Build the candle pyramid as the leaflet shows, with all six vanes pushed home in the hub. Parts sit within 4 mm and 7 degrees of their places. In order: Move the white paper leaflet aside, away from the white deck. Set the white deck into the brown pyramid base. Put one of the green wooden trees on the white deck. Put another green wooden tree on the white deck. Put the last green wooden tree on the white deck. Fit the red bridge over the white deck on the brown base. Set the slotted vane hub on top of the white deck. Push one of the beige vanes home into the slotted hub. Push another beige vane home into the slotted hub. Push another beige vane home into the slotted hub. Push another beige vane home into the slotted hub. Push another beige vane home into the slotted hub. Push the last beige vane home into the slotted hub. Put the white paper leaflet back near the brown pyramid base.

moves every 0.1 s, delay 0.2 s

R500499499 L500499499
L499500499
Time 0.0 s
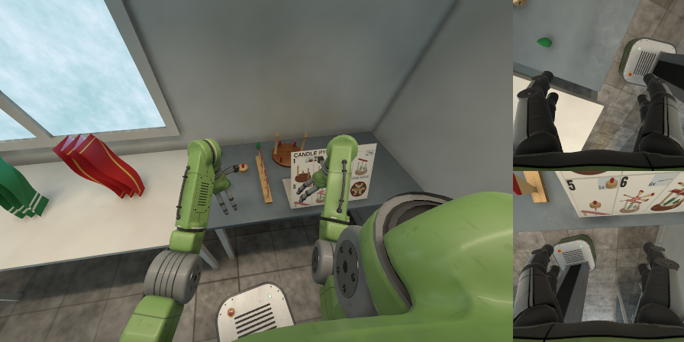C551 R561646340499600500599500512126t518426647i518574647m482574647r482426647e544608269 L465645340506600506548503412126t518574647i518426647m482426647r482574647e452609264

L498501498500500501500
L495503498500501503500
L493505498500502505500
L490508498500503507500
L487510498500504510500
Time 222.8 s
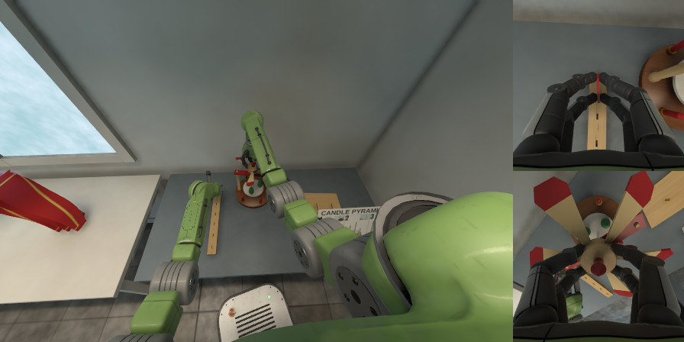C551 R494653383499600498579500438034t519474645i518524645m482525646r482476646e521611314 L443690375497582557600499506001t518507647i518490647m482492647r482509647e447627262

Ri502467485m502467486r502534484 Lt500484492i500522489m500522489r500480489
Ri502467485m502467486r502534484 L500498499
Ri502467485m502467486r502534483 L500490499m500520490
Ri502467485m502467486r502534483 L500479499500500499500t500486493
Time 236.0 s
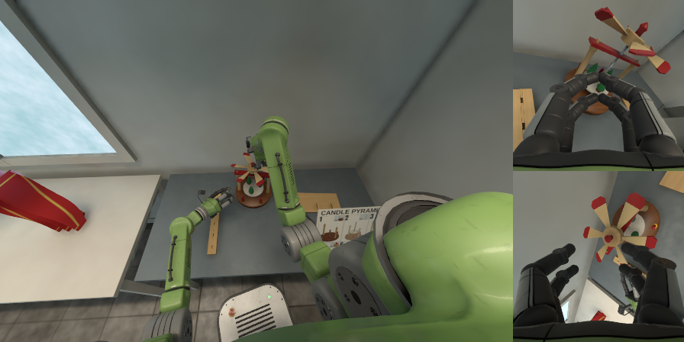C551 R498622374480583552532556424066t519459646i518541646m482541647r482459646e530622288 L466673359558525578578454457000t518505647i518493647m482494646r482507646e446639236

L522519514518507521500i500507497
L519514514513505515500r500496498
L514508512507502508500t500496498
L508503508503501503500i500506497
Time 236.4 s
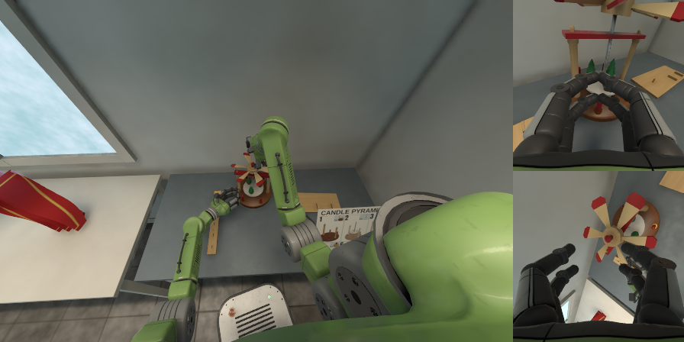C551 R498622373480583552532556424066t519459646i518541646m482541647r482459646e530622288 L474682364559521578581494441000t518505647i518493647m482494646r482507646e446641242

L504500504
hold
L501499499
Lm500504498
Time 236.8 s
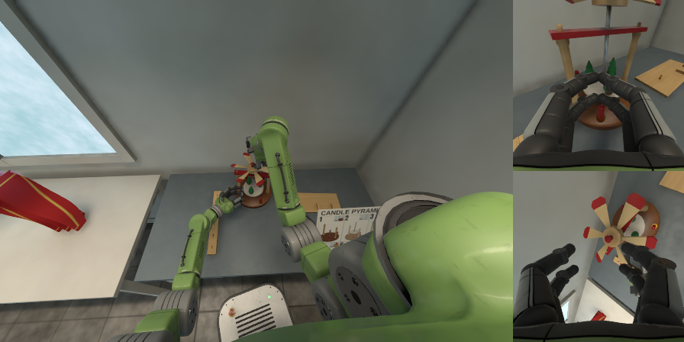C551 R498622373480583552532556423066t519459646i518541646m482541647r482459646e530622287 L477683367559521578580500440000t518506647i518493647m482494646r482507646e446640247

Lt500497497i500505497
Lt500497497
Lt500497498
Li500505498
hold
L501499500
L506500507
L511501515500500501500i500504498
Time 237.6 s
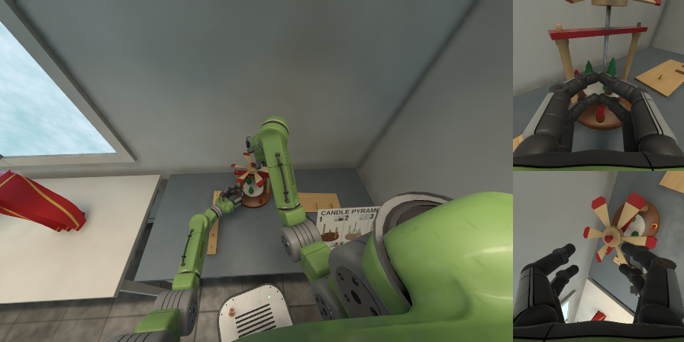C551 R498622373480583552532556423066t519459646i518541646m482541647r482459646e530622287 L478683367559521578580500440000t518506646i518494646m482494646r482507646e446640247

L514501519
L514502519500499501500
L512501512t500497498
L508500504r500497498
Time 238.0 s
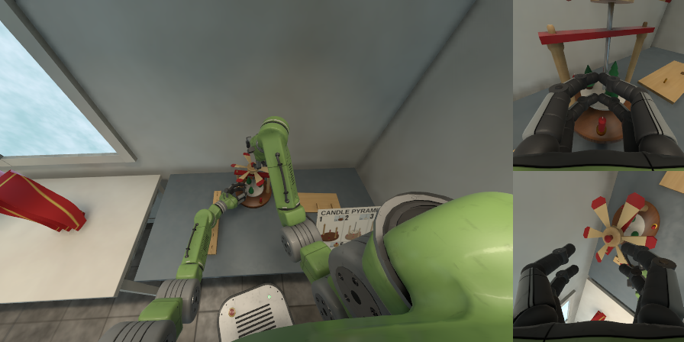C551 R498622373480583552532556423066t519459646i518541646m482541647r482459646e530622287 L482684374559521578580500440000t518506646i518493646m482494646r482507646e447639253

L507499499t500498499r500497499
L505499497
L502499495
L497499493
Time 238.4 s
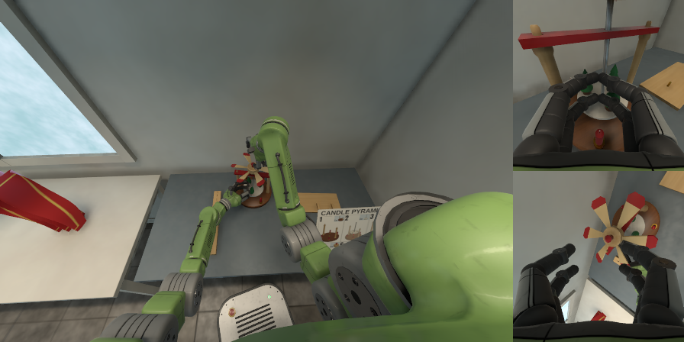C551 R498622373480583552532556424066t519459646i518541646m482541647r482459646e530622287 L486684376558521579580501440000t518506646i518493646m482494646r482507646e448637257

L490498487
L484497480
L482497477
L485497480
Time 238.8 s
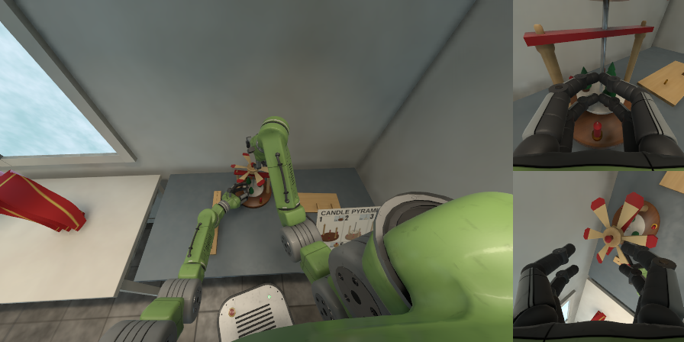C551 R498622373480583552532556423066t519459646i518541646m482541647r482459646e530622287 L483684372558522578580501440000t518506646i518494646m482494646r482507646e448638253

L491498488
hold
hold
hold
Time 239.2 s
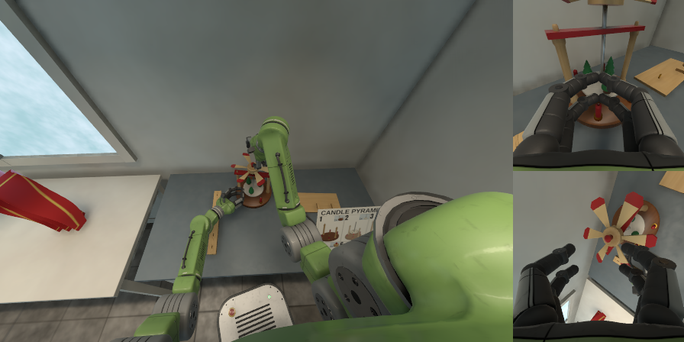C551 R498622374480583552532556424066t519459646i518541646m482541647r482459646e530622288 L478683366558521579580501440000t518506646i518494646m482494646r482507646e447641246

L505500507
L509501513501500499500
L512500518
L512501518
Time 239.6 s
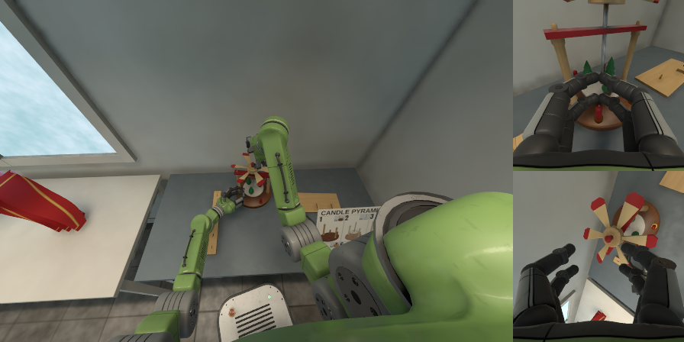C551 R498622373480583552532556424066t519459646i518541646m482541647r482459646e530622288 L480683369558521579580501440000t518506646i518494646m482494646r482507646e447640249

L511500515
L509501509
L508499504500501500500
L506499500
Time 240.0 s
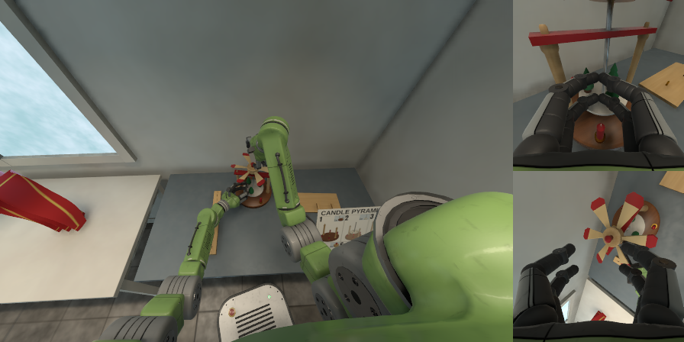C551 R498622373480583552532556423066t519459646i518541646m482541647r482459646e530622287 L484684375558520579580500440000t518506646i518494646m482494646r482507646e448638255

L505499497
L504499497m500503499
L503499499
hold
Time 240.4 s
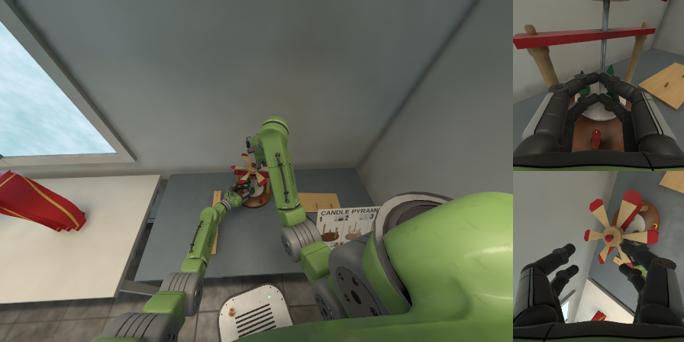C551 R498622373480583552532556424066t519459646i518541646m482541647r482459646e530622287 L487684376559520578580500440000t518506646i518494646m482494646r482507646e448638257

hold
hold
hold
hold
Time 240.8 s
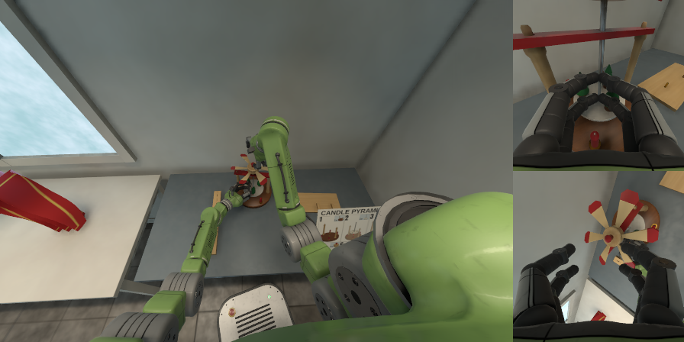C551 R498622373480583552532556423066t519459646i518541646m482541647r482459646e530622287 L487684376559520578580500440000t518506646i518494646m482494646r482507646e449637257

L500499498
L499499498m500504498
hold
hold
hold
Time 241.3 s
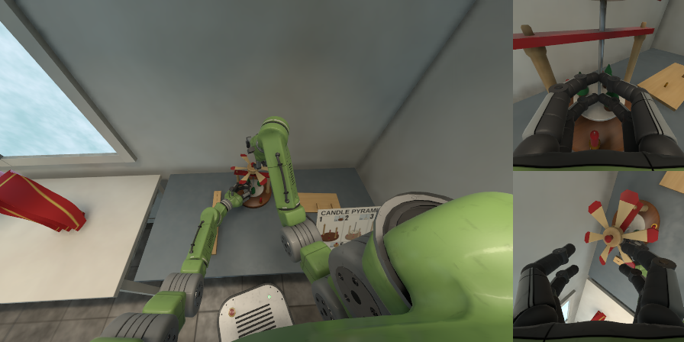C551 R498622373480583552532556423066t519459646i518541646m482541647r482459646e530622287 L487684375559520578580500440000t518506646i518494646m482494646r482507646e448638257

R498508505492498496500t500501500i500499500m500499500r500501500
R495517511483495491500
R492523518475492487500 Li500503499
R491528520472491486500t500502500i500497500m500497500r500503500
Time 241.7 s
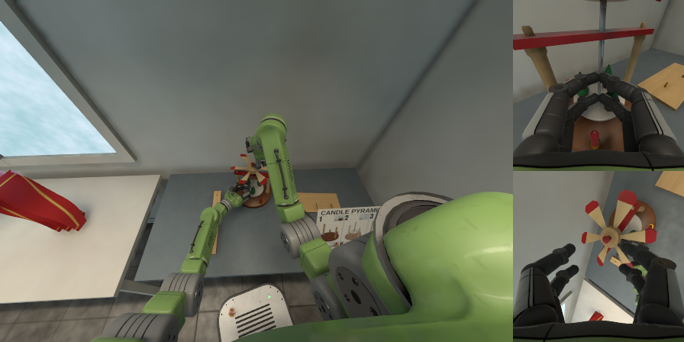C551 R497626376484589542538545419065t519460646i518541646m482541647r482459646e528618293 L487684376559520578580500440000t518506646i518494646m482494646r482507646e448638257

R492532518474492488500t500506499i500491499m500491499r500509499
R494535513479493491500t500502500i500498500m500498500r500502500e486472537
R498530506487495494500t500507499i500490499m500490499r500510499e492487521
R500524500t500498501i500503501m500503501r500497501
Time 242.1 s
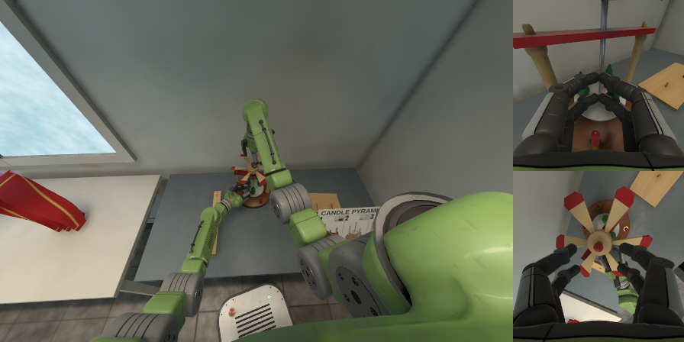C551 R494638381497600508551509414057t519463646i518536646m482536646r482464646e523605307 L487684375559520578580500440000t518506646i518493646m482494646r482507646e449638256

R500515497
R500507498
R500503499
hold
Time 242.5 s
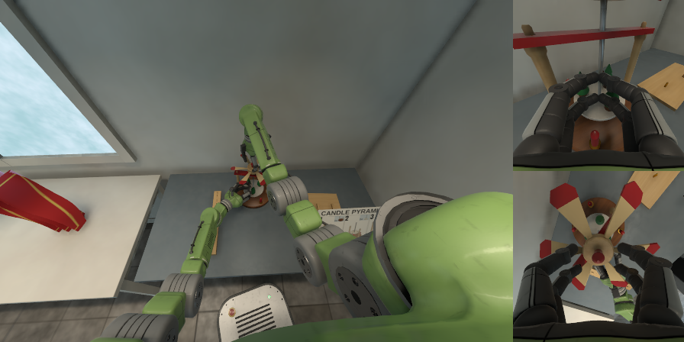C551 R494647382500600500554500416058t519463647i518537647m482537647r482463647e520603312 L487684375559520578580500440000t518506646i518493646m482494646r482507646e449638256

hold
L500499499
Lm500503498
Li500504498
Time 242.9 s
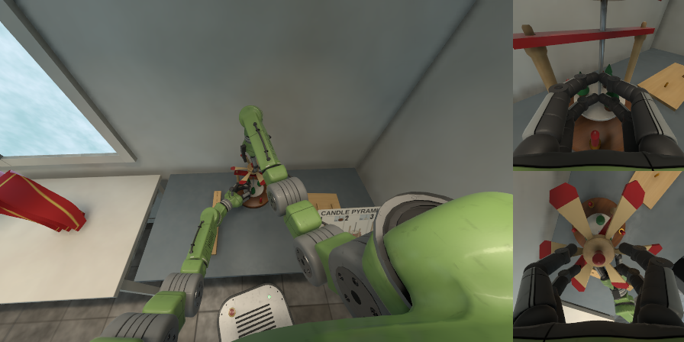C551 R494647383500600501554500416060t519462647i518538647m482538647r482462647e520604312 L487684375559520578580500440000t518506646i518493646m482494646r482507646e449638256

hold
Lm500503499
hold
hold
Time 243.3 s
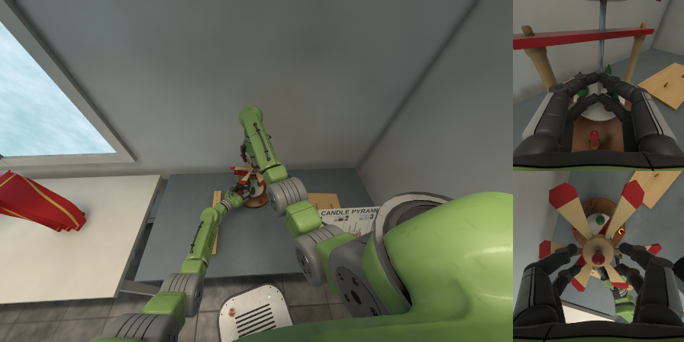C551 R494647383500600501554500416060t519462647i518538647m482538647r482462647e520604312 L487684375559520578580500440000t518506646i518494646m482494646r482507646e449638256

hold
R500505498t500502500i500499500m500499500r500501500
R500510498t500504499i500495499m500495499r500505499
R500512498t500510498i500486498m500486497r500514498
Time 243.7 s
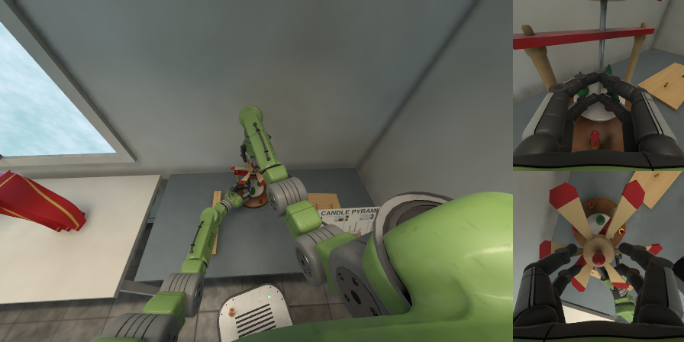C551 R494647383500600501554500416060t519462647i518538647m482538647r482462647e520604312 L487684375559520578580500440000t518506646i518494646m482494646r482507646e449638256

R500509499500500500500t500503499i500495499m500495499r500505499
R500507498t500498501i500503501m500503501r500497501 Lm500504499
R500503499t500495501m500507501
R500502498 Li500503499
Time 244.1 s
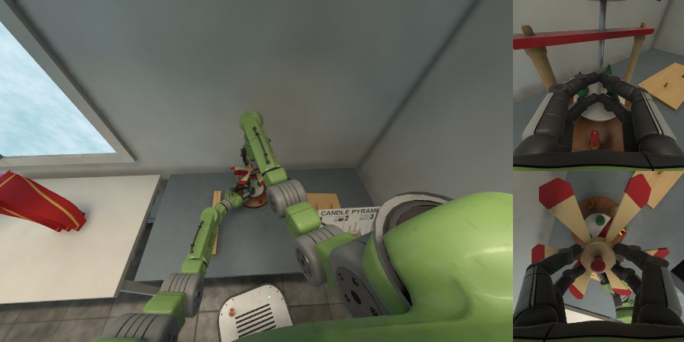C551 R494652383500600500554500416045t519468646i518530646m482529645r482470645e521606312 L487684375559520578580500440000t518506646i518494646m482494646r482507646e449638256

Ri500502500m500502500r500498500
Lm500504498
hold
hold
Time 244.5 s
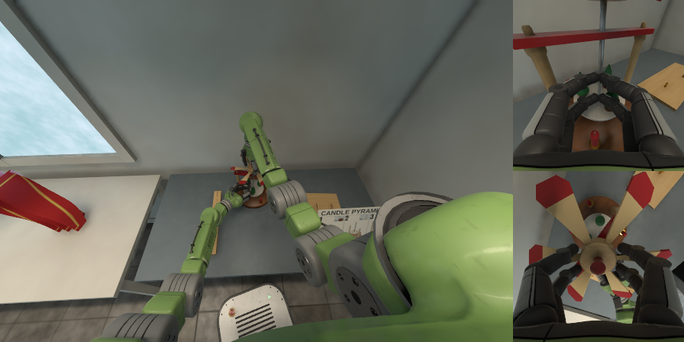C551 R494653382500600500554500416056t519464647i518536647m482536647r482464647e521607311 L487684375559520578580500440000t518506646i518493646m482494646r482507646e449638256

Rt500506500i500494500m500494500r500506500
Rt500511500i500489500m500489500r500511500
Rt500503499i500495499m500496499r500505499
Rt500508499i500488498m500488498r500512498
Rt499500500i500497500m500497500r500503500
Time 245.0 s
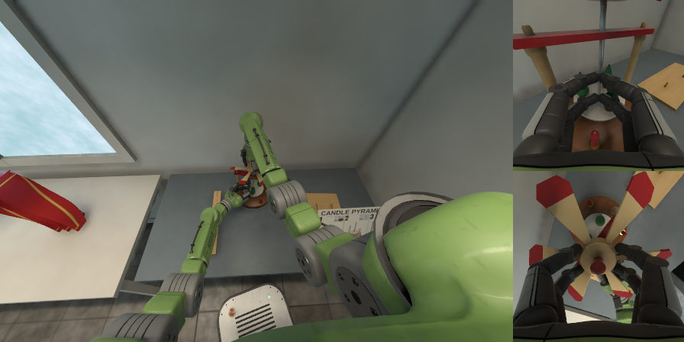C551 R494653382500600500554500416043t519471647i518530647m482530647r482470647e521607311 L487684375559520578580500440000t518506646i518493646m482494646r482507646e449638256

Rt500503500i500496500m500496500r500504500
Rt500508498i500489497m500489497r500511497
Rt500514496i500481494m500481494r500519494
Ri500481494m500481494r500519494
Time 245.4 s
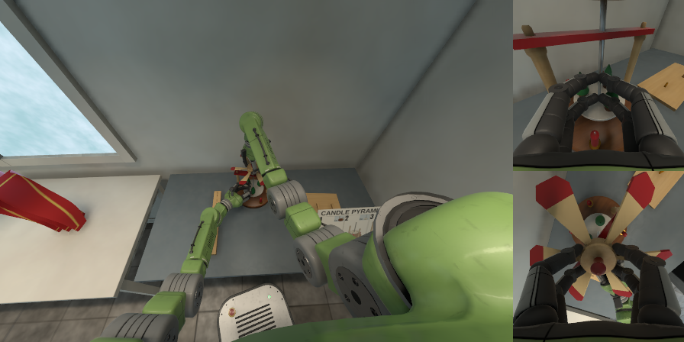C551 R494653382500600500554500416040t518471646i518527647m482527646r482473647e521607311 L487684375559520578580500440000t518506646i518493646m482494646r482507646e449638256

hold
hold
R500498499500503500500 Lm500503499
R500498499500506500500
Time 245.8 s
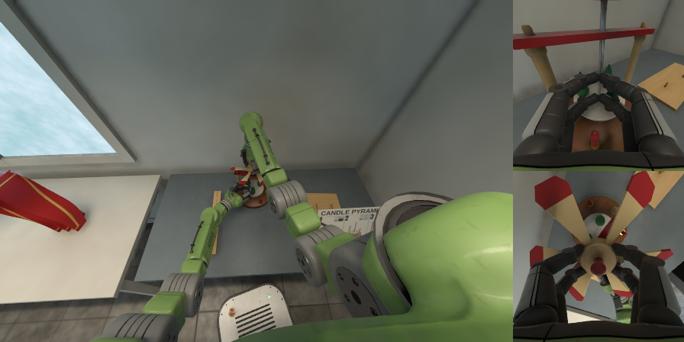C551 R494653382500600500554500416036t519473646i518526646m482526646r482475646e521607311 L487684375559520578580500440000t518506646i518493646m482494646r482507646e449638256

R500498499500508500500
R501498498500509500500 Lm500503498
R501499498500508500500
R500500499500507500500
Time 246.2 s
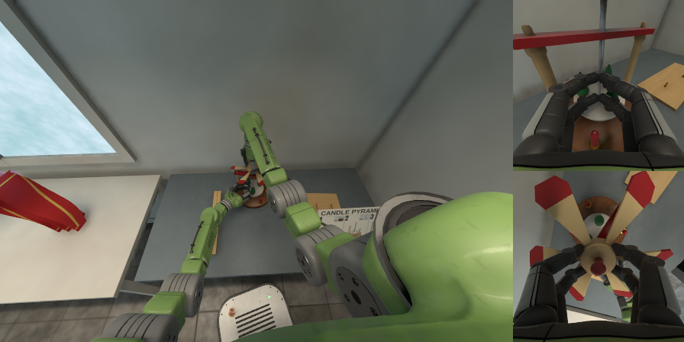C551 R494653382500600500546500411036t519473646i518526646m482526646r482475646e521607312 L487684375559520578580500440000t518506646i518493646m482494646r482507646e449638256

hold
hold
hold
Rt500506499i500491498m500491498r500509498
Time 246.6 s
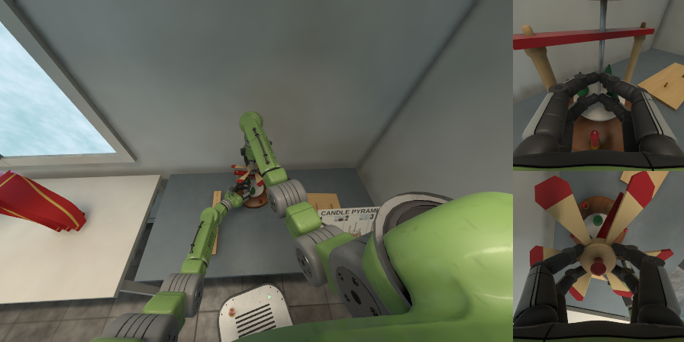C551 R494653383500600500539500408036t519473646i518526646m482526646r482475646e521606312 L487684375559520578580500440000t518506646i518493646m482494646r482507646e449638256

Rt500499500i500499500m500499500r500501500
Ri500501500m500501500r500499500
Rt500499500i500502500m500502500r500499500
Rt500498500i500502500m500502500r500498500
Rt500497500i500502500m500502500r500498500 Lm500504499
Rt500491500i500510500m500510500r500490500
Rt500490500i500513500m500512500r500487500
Ri500511500r500489500
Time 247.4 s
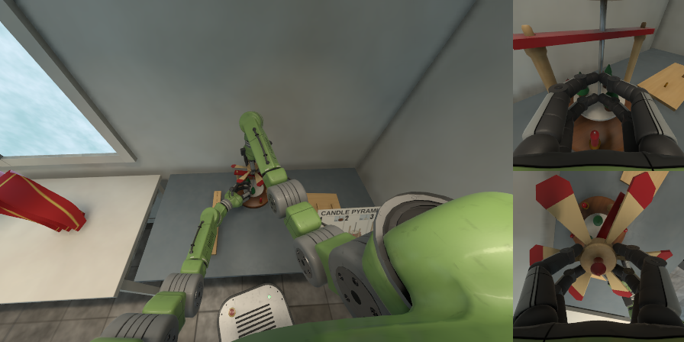C551 R494653383500600500539500408043t519470646i518529646m482529646r482471646e521606312 L487684375559520578580500440000t518506646i518493646m482494646r482507646e449638256

Rt500495500 Li500504498
R500499498
hold
hold
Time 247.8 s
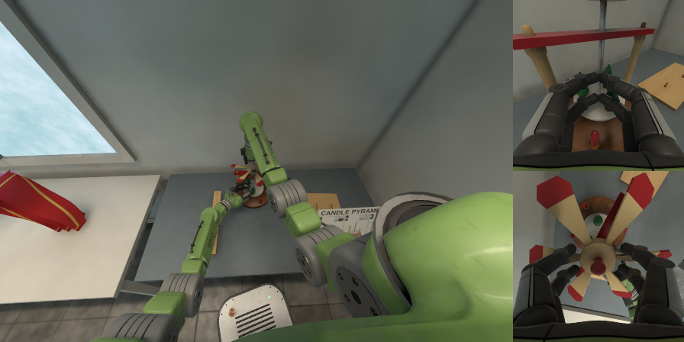C551 R494653383500600500539500408065t519460646i518540646m482540646r482460646e521606312 L487684375559520578580500440000t518506646i518493646m482494646r482507646e449638256

hold
R500489499 L494499493
R500480499 L487498486
R500474498 L480498476
R500474496502501501500 L476496470
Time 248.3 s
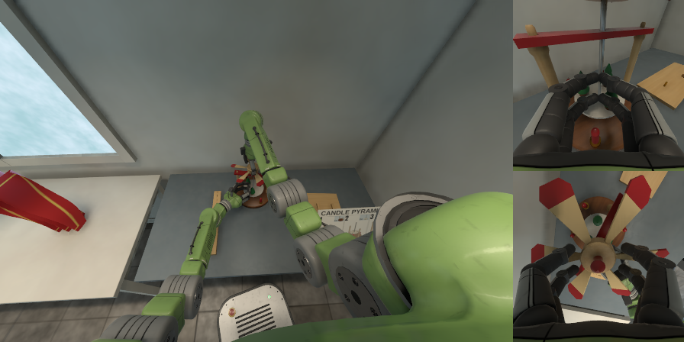C551 R494649382500600500539500408066t519459646i518541646m482540646r482459646e520604312 L485684372559520578580500440000t518506646i518493646m482494646r482507646e448639253

R502470493508501503500 L474497467
R504467488514500505500 L476496468
R506466484520500507500 L481497474
R507468482522500508500 L487498481
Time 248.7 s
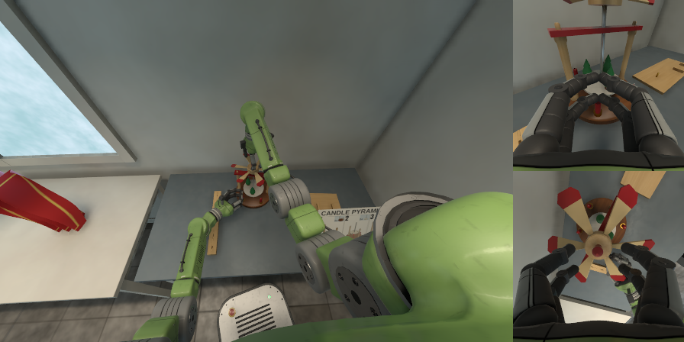C551 R495637381496599511538512408066t519459646i518541646m482540646r482459646e523604306 L475683360559520578580500440000t518506646i518493646m482494646r482507646e446642239

R506474485519500507500 L493498490
R504482490513500505500 Li500503499
R501492496
R500498500501500501500
